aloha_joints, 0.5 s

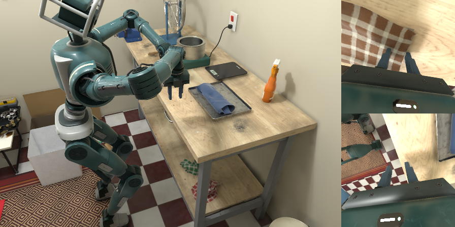R joints 134 56 -125 119 -66 78 -29, 382 -229 1015, 1 7 -100, 99 -12 0, 36. L joints 104 24 -114 100 -84 72 -108, 459 89 894, 7 5 -100, 0 -100 -5, 40. Torso joints 359. Base. Camera 44 -1119 1647, 26 75 -61, 94 -34 -1
[1.821, 0.425, -1.992, 1.739, -1.473, 1.252, -1.881, 0.36, 2.343, 0.969, -2.186, 2.082, -1.151, 1.367, -0.506, 0.33, 0.359, 0.000, 0.000, 0.000]

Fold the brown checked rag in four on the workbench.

[1.818, 0.420, -1.996, 1.735, -1.472, 1.254, -1.878, 0.30, 2.344, 0.966, -2.185, 2.080, -1.150, 1.368, -0.506, 0.33, 0.359, 0.000, 0.000, 0.000]
